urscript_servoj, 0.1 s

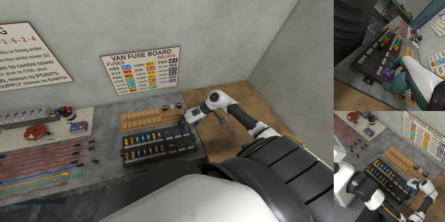R joints -9 48 89 -93 75 93, 311 -295 73, 0 3 -100, 21 98 3, 32, tips 15 23 124, 24 69 124, 6 70 124, -10 41 66, -21 39 59. Torso joints 448. Base. Head -25 55. Camera 52 -33 720, 52 -24 -82, -42 -91 0
servoj([-0.1619, 0.8381, 1.5592, -1.6200, 1.3148, 1.6240])
rq_move(171)
set_thumb([0.015, 0.023, 0.124])
set_index([0.024, 0.069, 0.124])
set_middle([0.006, 0.070, 0.124])
set_ring([-0.010, 0.041, 0.066])
set_little([-0.021, 0.039, 0.059])
set_torso([0.448])
set_base([0.000, 0.000, 0.0000])
set_head([-0.4371, 0.9611])

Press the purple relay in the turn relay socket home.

servoj([-0.1594, 0.8189, 1.5397, -1.6651, 1.3132, 1.6163])
rq_move(160)
set_index([0.024, 0.074, 0.126])
set_middle([0.006, 0.073, 0.126])
set_ring([-0.010, 0.041, 0.065])
set_base([0.000, 0.000, -0.0002])
